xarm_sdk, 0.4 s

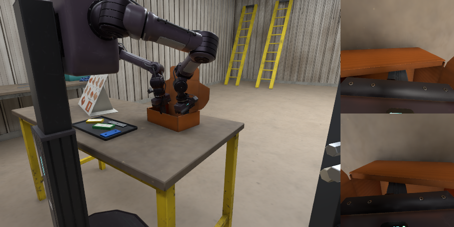R 509 -114 826, 25 -3 -97, -97 -6 -25, 0. L 507 83 825, 24 3 -97, 97 -5 24, 0. Base. Camera -265 -841 1181, 64 72 -28, 74 -67 -2
right.set_servo_cartesian([508.6, -114.2, 825.6, -165.5, -2.4, -87.2])
right.set_gripper_position(0)
left.set_servo_cartesian([507.0, 82.8, 824.9, 165.9, -2.4, 87.7])
left.set_gripper_position(0)
base.move(0.0, 0.0, 0.0)

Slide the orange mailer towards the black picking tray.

right.set_servo_cartesian([486.6, -106.3, 867.3, -165.7, -8.1, -63.9])
right.set_gripper_position(309)
left.set_servo_cartesian([484.8, 73.2, 866.9, 165.4, -8.4, 64.7])
left.set_gripper_position(309)
base.move(0.1, 0.0, 0.0)
